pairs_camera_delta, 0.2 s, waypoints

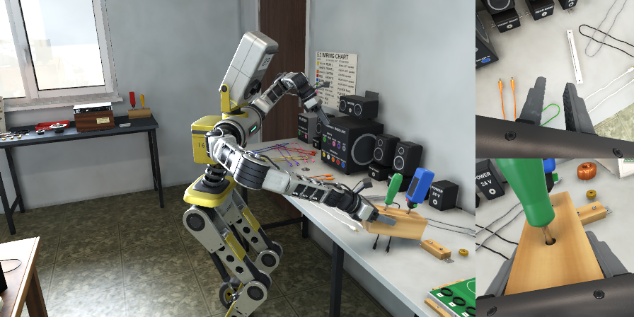R 477 186 1204, 89 35 27, 16 32 -93, 70. L 380 -158 1594, 57 81 9, -31 32 -90, 23. Base. Camera 698, -4 -94 -33

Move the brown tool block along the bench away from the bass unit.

R: position x=+0 y=+13 z=-42 rotation rx=+0.2 ry=+1.3 rz=-0.7 grip=-10 | L: position x=-1 y=+0 z=+0 rotation rx=+0.0 ry=+0.0 rz=-0.1 | base forward=+0 left=+0 turn_left=+0.0
